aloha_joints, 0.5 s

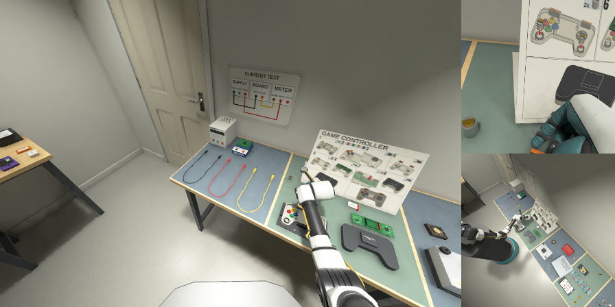R joints 19 16 75 -3 -53 65, 578 -399 15, 35 24 -91, 57 -82 0, 7, tips 15 31 124, 16 62 125, 6 43 75, -10 40 66, -21 39 60. Torso joints 380. Base. Camera 86 -5 691, 76 -1 -66, -1 -100 0
[0.335, 0.287, 1.300, -0.054, -0.928, 1.139, 0.07, 0.015, 0.031, 0.124, 0.016, 0.062, 0.125, 0.006, 0.043, 0.075, -0.010, 0.040, 0.066, -0.021, 0.039, 0.060, 0.380, 0.000, 0.000, 0.000]

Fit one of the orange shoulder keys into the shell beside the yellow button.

[0.335, 0.287, 1.301, -0.054, -0.929, 1.139, 0.01, 0.015, 0.039, 0.123, 0.017, 0.054, 0.124, 0.006, 0.043, 0.074, -0.010, 0.040, 0.066, -0.021, 0.039, 0.060, 0.380, 0.000, 0.000, 0.000]
